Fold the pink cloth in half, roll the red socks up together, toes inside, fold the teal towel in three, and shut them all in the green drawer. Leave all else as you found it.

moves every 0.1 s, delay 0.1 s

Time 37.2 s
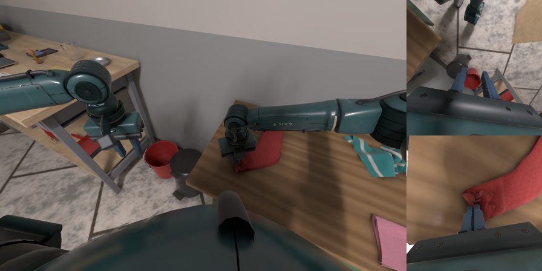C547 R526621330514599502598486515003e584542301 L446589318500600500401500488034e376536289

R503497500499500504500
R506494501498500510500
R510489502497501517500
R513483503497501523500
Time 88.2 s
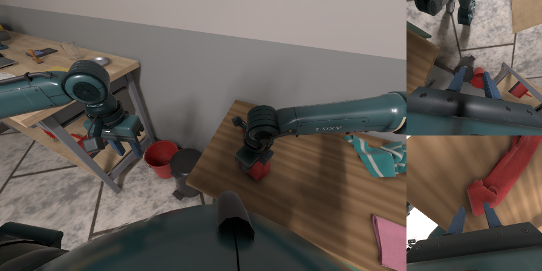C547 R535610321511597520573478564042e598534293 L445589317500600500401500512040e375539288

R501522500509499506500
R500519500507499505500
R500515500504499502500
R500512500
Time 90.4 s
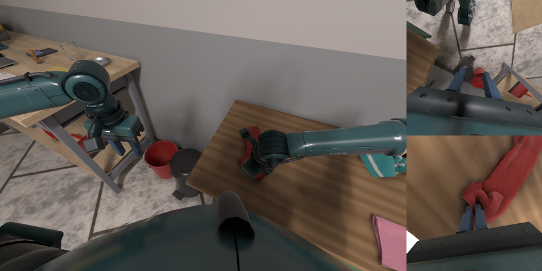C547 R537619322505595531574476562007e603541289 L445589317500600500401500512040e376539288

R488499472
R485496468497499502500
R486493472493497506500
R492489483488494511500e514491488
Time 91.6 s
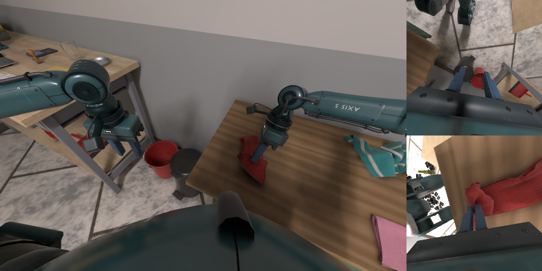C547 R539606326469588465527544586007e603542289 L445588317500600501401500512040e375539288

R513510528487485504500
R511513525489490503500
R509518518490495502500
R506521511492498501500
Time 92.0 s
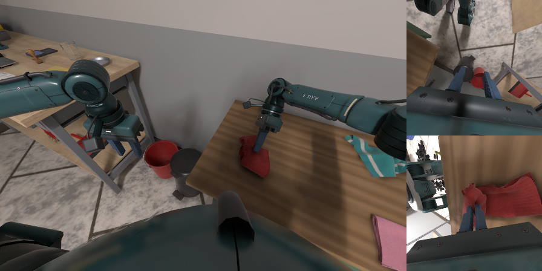C547 R543611337471578444511561579006e585549299 L445589317500600501401500512040e376539288

R503519504496499500500
R500514499498500499500
R500508498499500499500
hold
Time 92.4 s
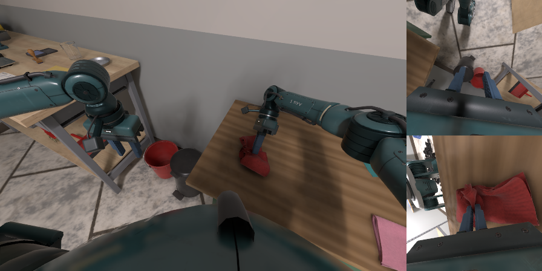C547 R543617337471574440510565575006e578554301 L445589317500600501401500512040e375539288

R501501500
hold
R501501500500500500536
R500500499
R499499498
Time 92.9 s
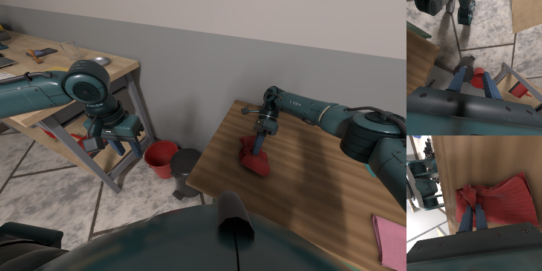C547 R544617337471574440510565575017e578554301 L445589317500600500401500512040e376539288

R499495500
R500492502501500499500
R502485504503500499500
R503478507505500499500
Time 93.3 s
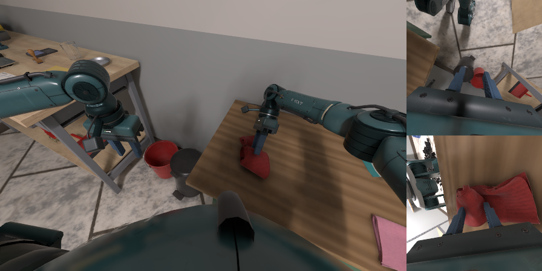C547 R544613337472576441510563577042e580551300 L445589317500600500401500512040e376539288

R503476505511500499500
R500477500517500498500
R499479494521500497500
R497486488523500497500
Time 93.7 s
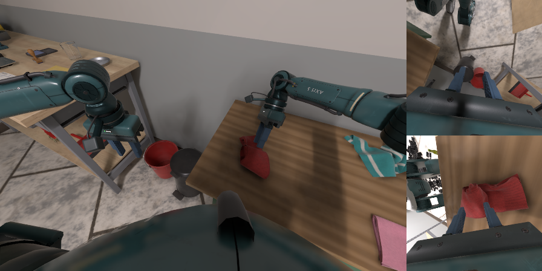C547 R544603338475589461512543589042e594542295 L445589317500600500401500512040e375539288

R496493483524500497500e540481472
R495497479526499497500e535484471
R494501475528499496500e533488469
R494505471529499496500e528491470
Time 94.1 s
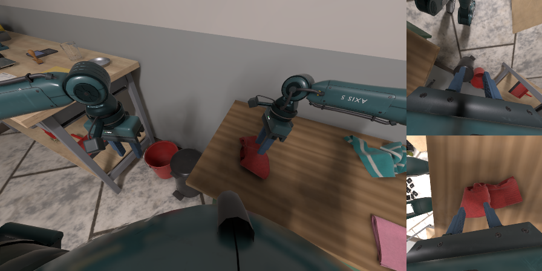C547 R543603330480598499514504599042e610536282 L445590317500600500401500512040e375539288

R494503475524499497500e521496476
R495502482517499498500e511500486
R497500492509499499500e504501494
R499500497
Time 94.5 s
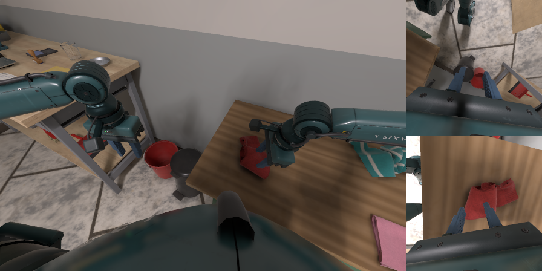C547 R541603322483595526512476596042e616534275 L445589317500600501401500512040e375539288

hold
hold
R500505499500505500500
R499512498500510500500
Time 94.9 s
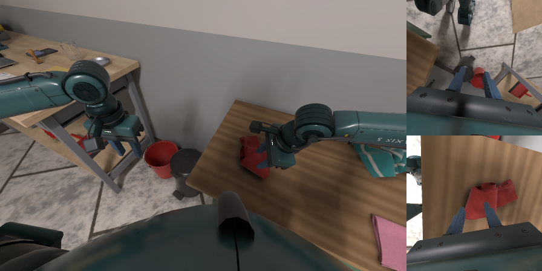C547 R541603322483595527515476596042e616535275 L445589317500600501401500512040e375539288

R498520497499517499500
R498526497500522499500
R498527497500521500500
R498525497500516500500
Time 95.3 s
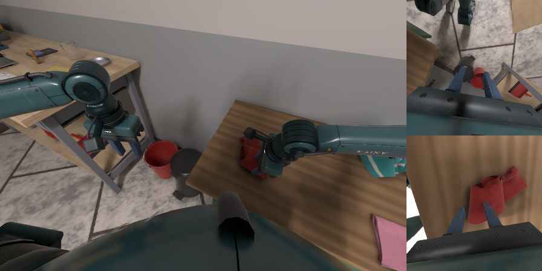C547 R540613321491595530541476588042e613541280 L445589317500600500401500512040e375539288

R499519498500510500500
R500515499
R501510500500501500500
R500506500
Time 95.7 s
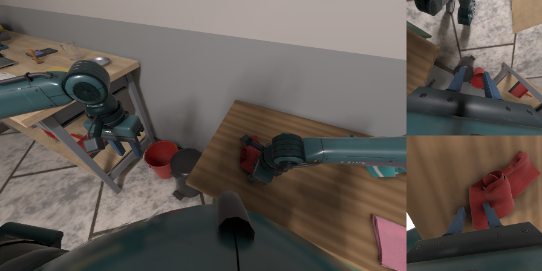C547 R539620320494595530549476584042e611545281 L445589317500600501401500512040e375539288

R500505500
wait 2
R501504501500500500460
R502503503500500500460
R505502506501500499461
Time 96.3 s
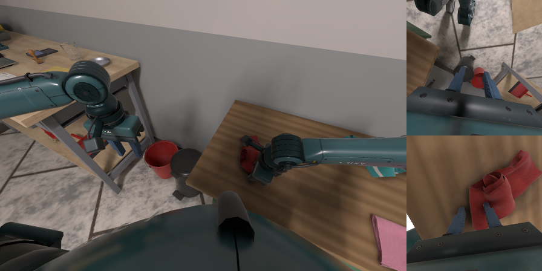C547 R539620321494595530549477584033e611545281 L445589317500600501401500512040e376539288

R505501507
R504501506500500500500
R504501506
R503501505
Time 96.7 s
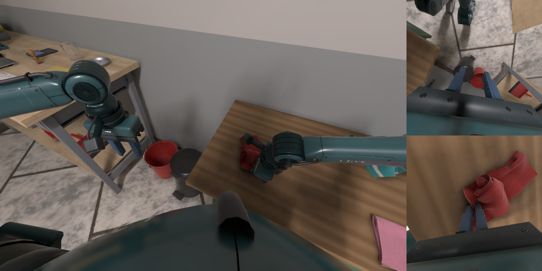C547 R541620323494595531549476584006e611545281 L445589317500600501401500512040e376539288

hold
hold
hold
R500501494
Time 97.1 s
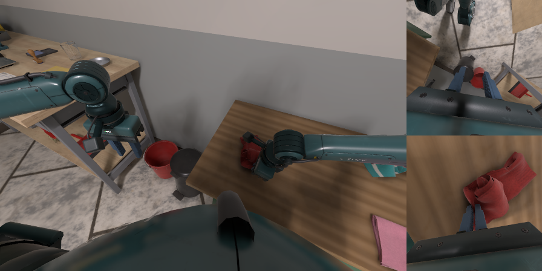C547 R542619324494595531549476584006e611545281 L445589317500600501401500512040e376539288

R498500485
R495499473
R493497465
R493494465496499502500
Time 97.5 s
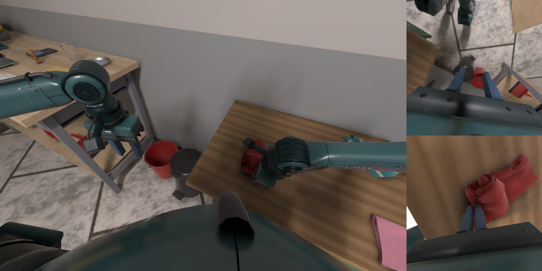C547 R540619314494595531549476583006e613546279 L445589317500600500401500512040e375539288

R495491472490498505500
R498486489483497509500e509485491
R500482506479495511500
R502479520479493511500
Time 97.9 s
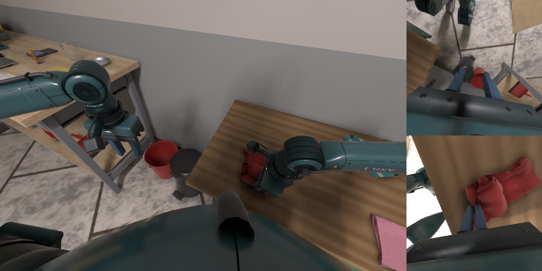C547 R539613308483598509546500589006e616541276 L445589317500600501401500512040e375539288

R503479527481492510500
R503482530484491508500
R504486531486490507500
R505492532486490506500
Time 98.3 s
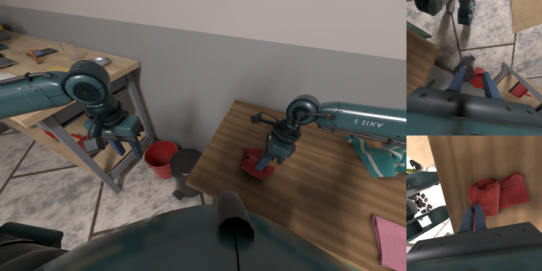C547 R541606320472594481533528590006e611540281 L445589317500600501401500512040e375539288

R505498533486490505500
R505503534487490504500
R506507534488492503500
R506510531490494502500
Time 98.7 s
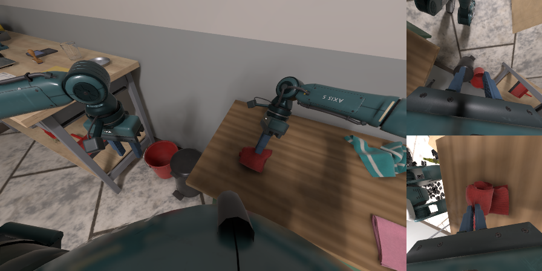C547 R543606335470586458517548586006e596545294 L445589317500600501401500512040e375539288

R505513527492496501500
R504517521493498501500
R503521514494500500500
R502520506495500499500
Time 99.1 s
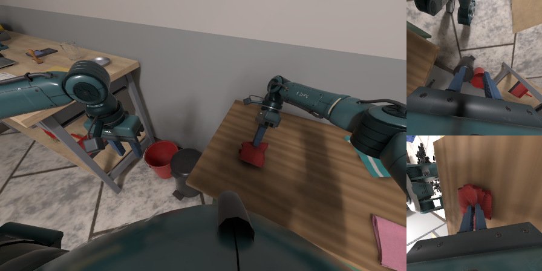C547 R544613343469578446513559579006e577552302 L445589317500600501401500512040e376539288

R501516499497500499500
R501510497
hold
hold
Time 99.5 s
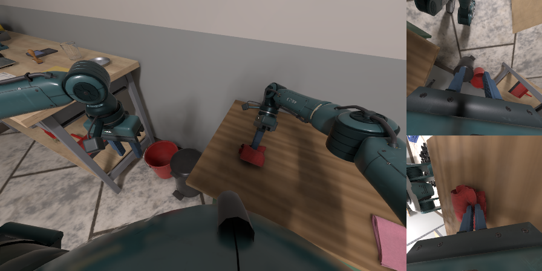C547 R544618343470577444513562578006e572555302 L445589317500600501401500512040e375539288

hold
R500500499500500500536
R499498498
R500494500
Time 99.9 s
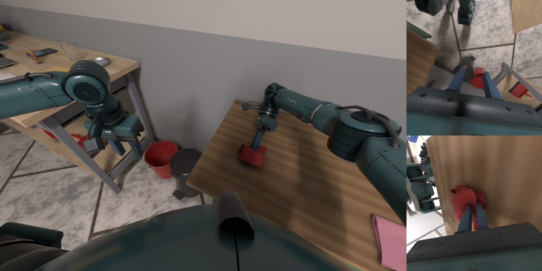C547 R544617343470577444513562578020e573555302 L445589317500600500401500512040e375539288

R501488503
R503479506503500500500
R503472508508500499500
R505471503512500497500
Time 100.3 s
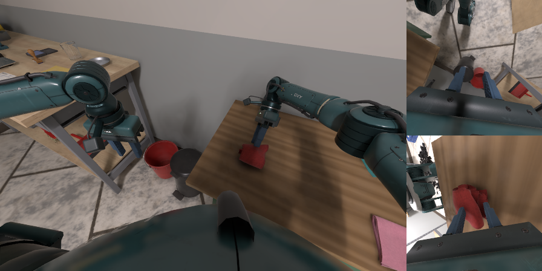C547 R545609345470580449513557581042e579549302 L445589317500600500401500512040e375539288

R505473497515500496500e543471486
R509475492516499496500
R519479484517499494500
R530485477517498492500
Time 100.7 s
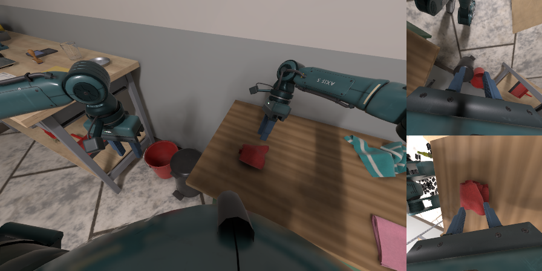C547 R550598342478593470516534593042e598537293 L445589317500600500401500512040e376539288

R538489472515498490500
R540492471513498490500
R539493472512498490500
R535494476510498491500
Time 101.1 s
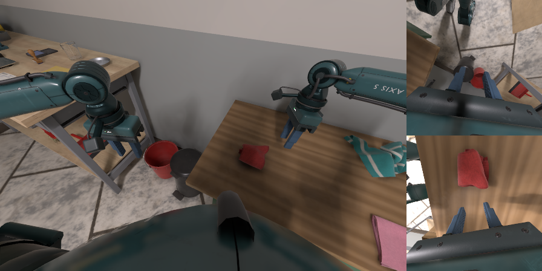C547 R567594330493599492517509598042e616531275 L445589317500600500401500512040e375539288

R526495482507499493500
R515497489504499496500
R507499495502499498500
hold
